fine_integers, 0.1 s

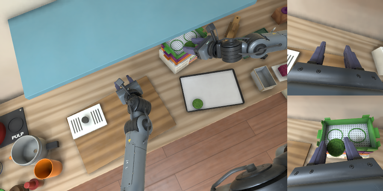R 567 39 204, 75 31 -59, 38 -92 0, 49. L 547 381 175, 84 9 -54, 11 -99 0, 50. Base. Camera 162 377 959, 34 -7 -94, -40 -91 -8
56660,3921,20414,-26039,-5155,-13200,4882,54659,38099,17498,-27104,-1465,-14878,5030,0,0,0

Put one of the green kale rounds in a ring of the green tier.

60529,5805,20916,-26133,-5008,-13213,4534,53652,42342,16087,-27060,-1180,-15038,5030,5,-11,0
